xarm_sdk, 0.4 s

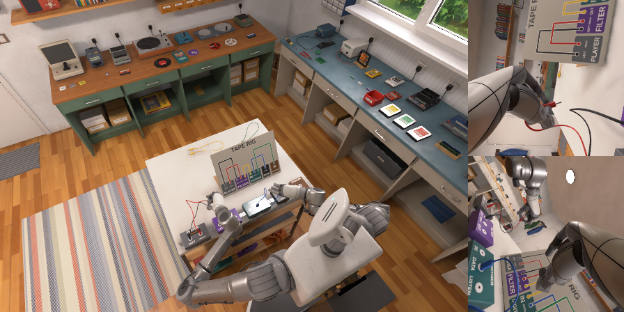R 482 -82 183, 73 33 -60, 18 76 63, 15, tips 16 29 123, 18 72 123, 7 47 80, -11 44 71. L 584 256 173, 54 48 -70, -81 53 -26, 0, tips 18 -40 122, 19 -61 123, 7 -48 68, -11 -47 60. Base. Camera -57 403 1408, 55 -26 -79, -45 -89 -2
right.set_servo_cartesian([482.5, -82.1, 183.2, 133.6, 29.7, 139.4])
right.set_gripper_position(121)
right.move_thumb(16.1, 28.9, 122.6)
right.move_index(17.6, 72.4, 123.4)
right.move_middle(6.5, 47.2, 79.7)
right.move_ring(-10.6, 43.6, 70.8)
left.set_servo_cartesian([584.1, 255.7, 172.5, -159.7, 42.1, -109.7])
left.set_gripper_position(0)
left.move_thumb(17.9, -39.6, 121.5)
left.move_index(19.1, -60.6, 123.0)
left.move_middle(7.3, -48.2, 68.0)
left.move_ring(-10.7, -46.8, 60.2)
base.move(0.0, 0.0, 0.0)

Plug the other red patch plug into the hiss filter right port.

right.set_servo_cartesian([482.5, -82.2, 183.1, 133.7, 29.8, 139.4])
right.set_gripper_position(120)
right.move_thumb(15.9, 28.1, 121.8)
right.move_index(17.3, 72.3, 123.5)
right.move_middle(6.2, 47.5, 79.1)
right.move_ring(-10.6, 44.0, 70.3)
left.set_servo_cartesian([541.6, 224.9, 168.2, -167.3, 58.0, -133.0])
left.move_thumb(18.9, -52.3, 116.6)
left.move_index(21.2, -47.9, 116.2)
left.move_middle(7.3, -47.8, 68.4)
left.move_ring(-10.6, -46.9, 60.2)
base.move(0.0, -0.2, 0.0)
